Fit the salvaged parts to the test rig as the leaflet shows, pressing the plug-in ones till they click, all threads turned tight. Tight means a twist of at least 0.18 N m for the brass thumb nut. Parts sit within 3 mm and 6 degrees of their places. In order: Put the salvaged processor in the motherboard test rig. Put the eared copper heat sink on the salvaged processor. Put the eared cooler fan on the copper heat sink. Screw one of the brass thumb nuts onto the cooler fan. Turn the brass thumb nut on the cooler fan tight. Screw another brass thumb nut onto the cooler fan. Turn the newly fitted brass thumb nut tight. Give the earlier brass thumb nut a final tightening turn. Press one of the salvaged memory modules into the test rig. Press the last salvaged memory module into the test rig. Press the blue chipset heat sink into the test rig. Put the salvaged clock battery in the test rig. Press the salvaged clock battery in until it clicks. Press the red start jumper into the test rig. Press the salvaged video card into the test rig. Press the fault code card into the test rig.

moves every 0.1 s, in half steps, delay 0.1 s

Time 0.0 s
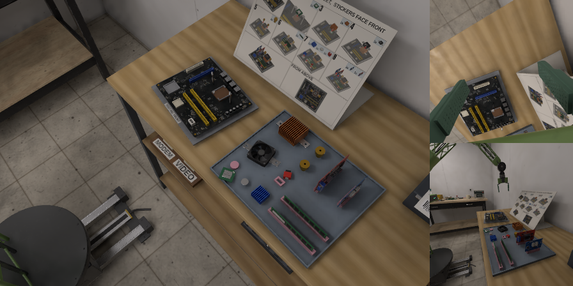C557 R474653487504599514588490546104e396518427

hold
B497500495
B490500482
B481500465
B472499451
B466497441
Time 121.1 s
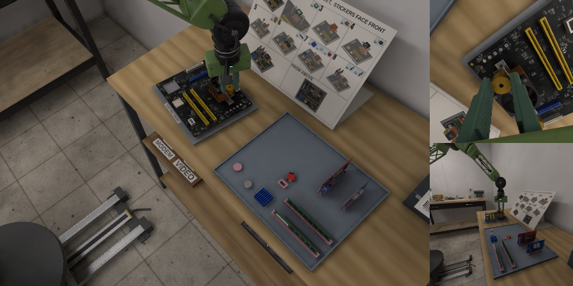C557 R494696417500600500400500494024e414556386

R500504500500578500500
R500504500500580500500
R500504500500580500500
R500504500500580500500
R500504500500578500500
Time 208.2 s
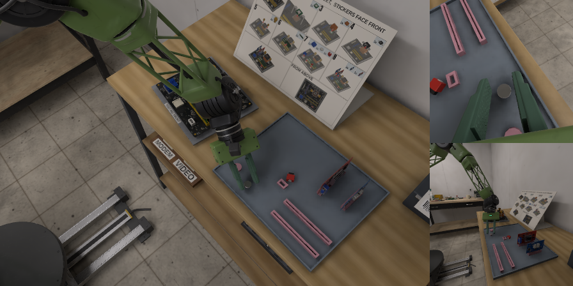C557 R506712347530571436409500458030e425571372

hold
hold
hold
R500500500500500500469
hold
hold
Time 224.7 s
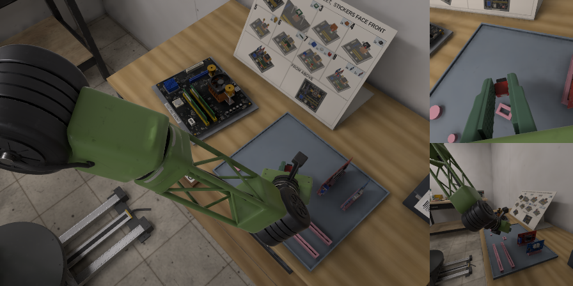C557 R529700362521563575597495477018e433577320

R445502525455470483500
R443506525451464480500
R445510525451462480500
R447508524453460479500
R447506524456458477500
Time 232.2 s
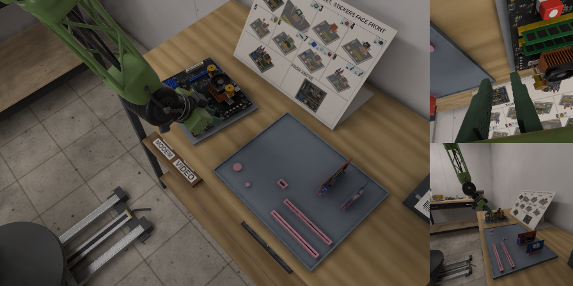C557 R493693389553577537444499583026e413539357

R608494450510494489500
R608494450510496489500
R607494448509496488500
R609494449509496488500
R609492449510496489500
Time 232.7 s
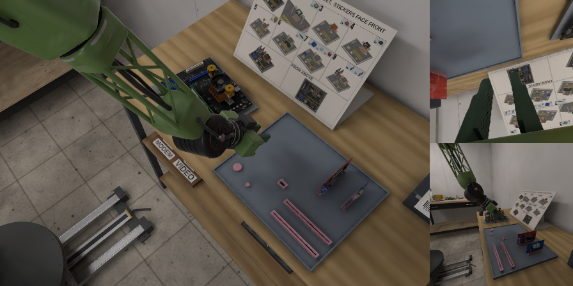C557 R523691375558568546440498580026e422552341

R608494450510496489500
R608494450511496487500
R606494451511496487500
R601494452509496488500
R593494457508496490500
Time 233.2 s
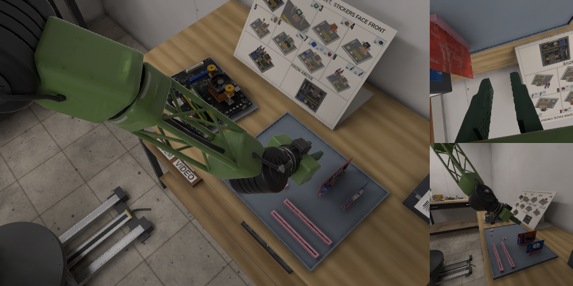C557 R552689361562558554436497577026e431571327

R569496468507498491500
R544498481505500492500
R522496494
hold
hold
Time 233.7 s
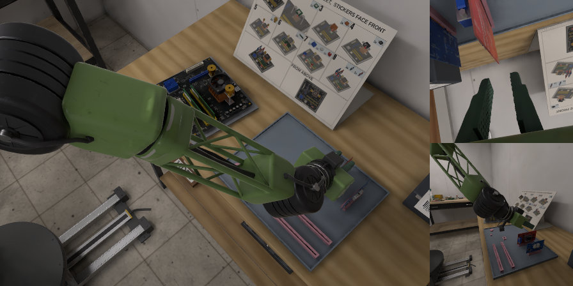C557 R563688356563553556435497576026e434580323

hold
R500514500500500500497
R500528500501502502500
R502542499
R502542499
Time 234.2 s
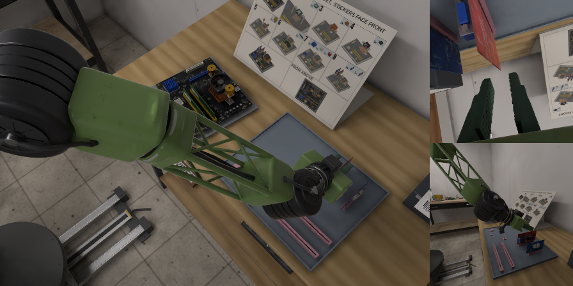C557 R563694356564553556436497576023e436584323

R502532499
R500518500
hold
hold
R500500500
hold
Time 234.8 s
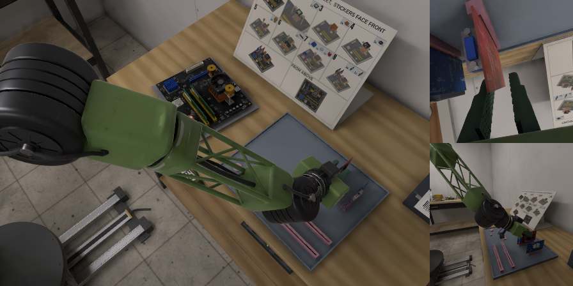C557 R563699355564553556436497576023e437588323

R500500500500500500477
hold
hold
hold
hold
hold
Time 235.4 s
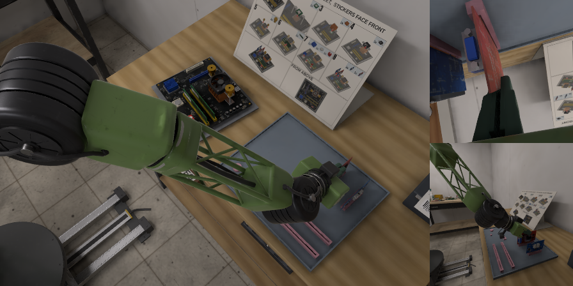C557 R563699355564553556436497577002e437588323

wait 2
R500496500
R500490500
R498474501
R497456502
R490432511
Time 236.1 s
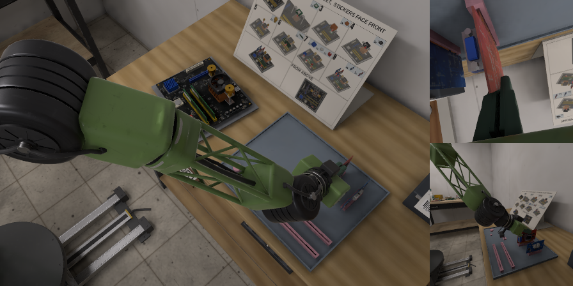C557 R563695356564553556436497577002e435583323

R480412521
R462412539
R449426556500502500500
R436456573
R424480584498502501500
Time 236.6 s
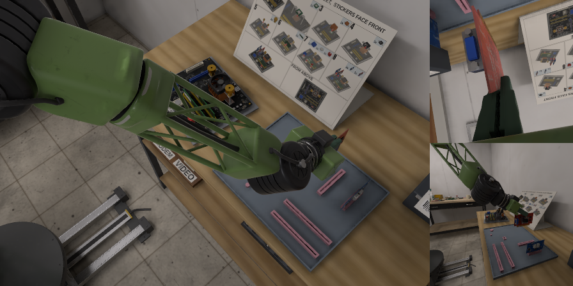C557 R553674366565552555437497577001e427560332

R420496592498504501500
R416498594500504500500
R415500592499504498500
R417502591
R416502594498502501500
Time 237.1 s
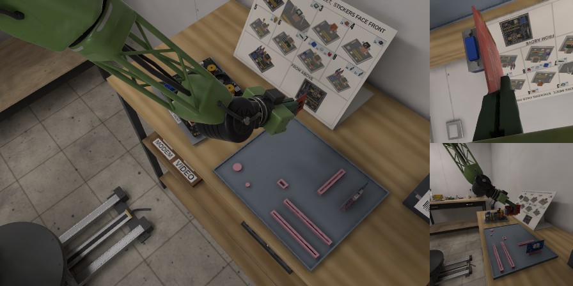C557 R531672391567552552440498580001e418546351

R416500594498504501500
R416500594500504500500
R417500591500504500500
R417502591498504501500
R415500592498504501500
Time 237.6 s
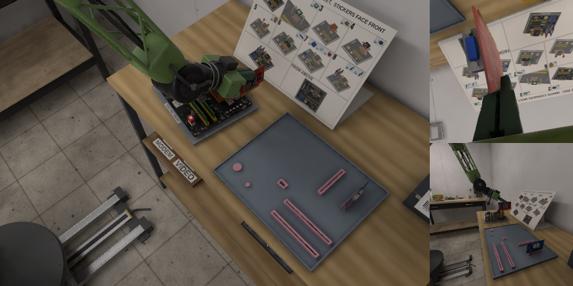C557 R507673417569553549443499582001e408538372

R415500592499504498500
R418502593
R420504589500504500500
R425510582
R443530561498502501500
